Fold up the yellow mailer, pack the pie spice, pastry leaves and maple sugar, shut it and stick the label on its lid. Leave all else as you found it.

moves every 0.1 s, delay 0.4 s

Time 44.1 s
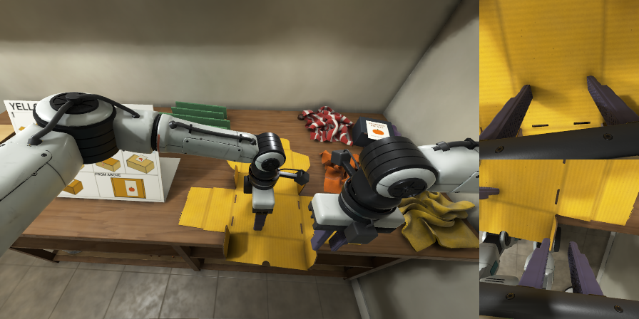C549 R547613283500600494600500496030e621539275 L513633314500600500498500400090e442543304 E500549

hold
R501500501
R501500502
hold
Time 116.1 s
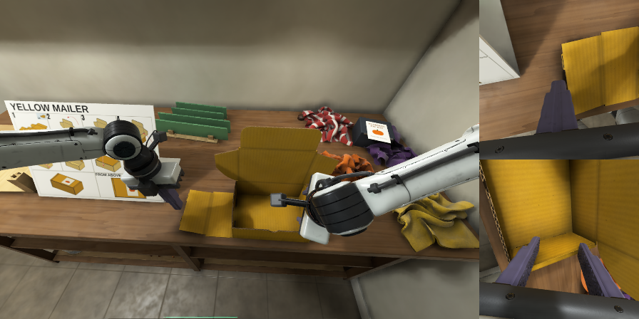C549 R545620312515588545528453584062e601526292 L453629315518598499598482494000e381540278 E500549

L506512500
L507508500500500498500
L507500501500500495500
L508492500499500491500
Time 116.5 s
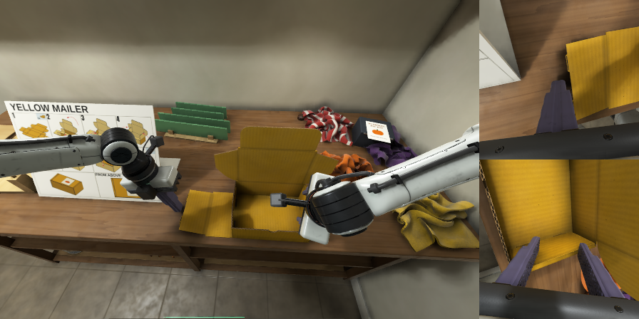C549 R545620312515588545528453584062e601526292 L452631316520598499598480494000e380542277 E500549

L509487500499500488500
L512482500499500486500e488496486
L515480500499500485500
R502509498 L518480500499500484500
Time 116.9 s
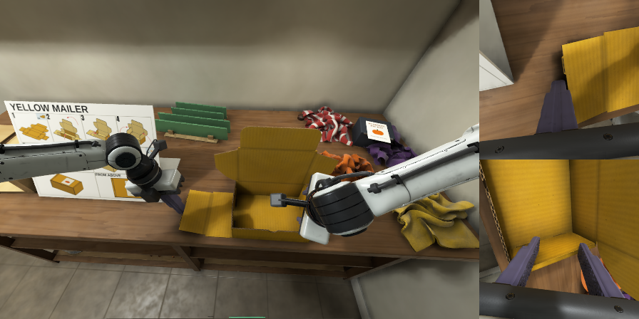C549 R545620312515588545528453584062e601526292 L455633315525597499597475494000e379543276 E500549

L521482499499500484540
L524484499499500486540
L525485500499500490540
L518491500499500495540
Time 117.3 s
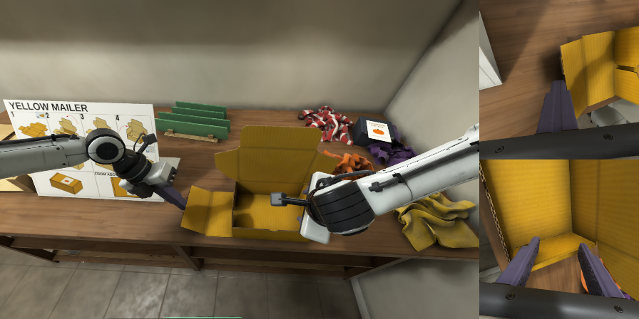C549 R545619312515588545528453583062e601526292 L459625315542591498590458495000e376542271 E500549

L512496500500500498540
L518494500500500499531
L528491499
L532491499
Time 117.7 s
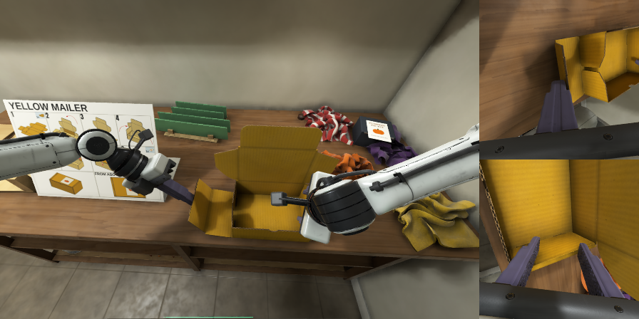C549 R545619312515588545528453584062e602526292 L469618314559580497580440495006e374544269 E500549

L533496499500500500494e517496521
L533505498
L533512498
L532511498499501501500
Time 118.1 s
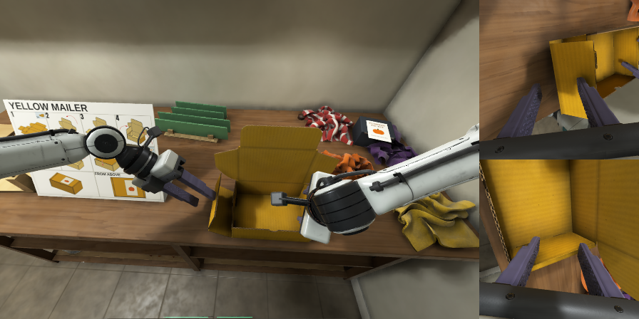C549 R545619312515588545528453584062e602526292 L477614314561579497579439495059e377544273 E500549

L528506499500501504500
L518505499501500510500
L508507500501500515489
L503509501501500518500
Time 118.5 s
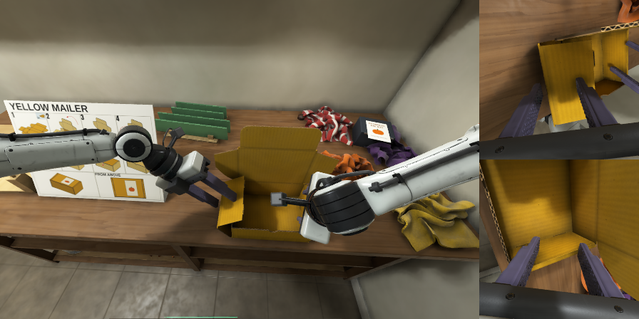C549 R545619312515588545528453584062e601526292 L491616313561579497579439495053e385544282 E500549

L503510501501500519491e539480523
L501512501501500519500e541484520
L501515501501500518500e539490516
L499520501501501518500
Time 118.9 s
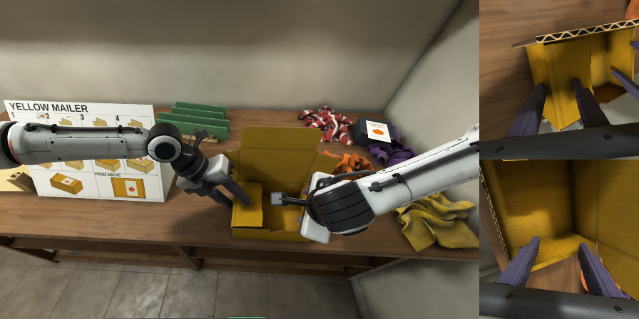C549 R545619312515588545528453584063e602526292 L499618313550587497586450495043e396541291 E500549

L497523500501501518500
L496524501501500517500
L496521501501500515500
L498514501500500509500
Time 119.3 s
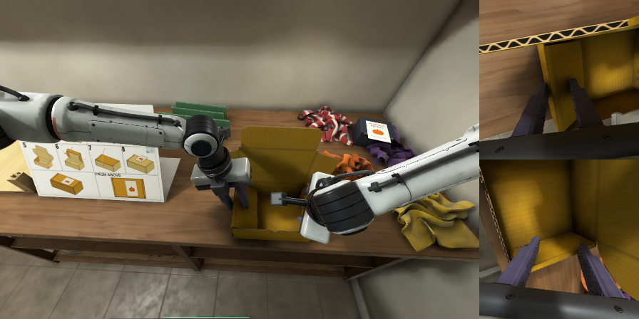C549 R545619312515588545528453583062e601526292 L499622313522597499597478495035e413534300 E500549

L498506501500500503466
L497502501500500501500
L496500501500500502500
L494500501
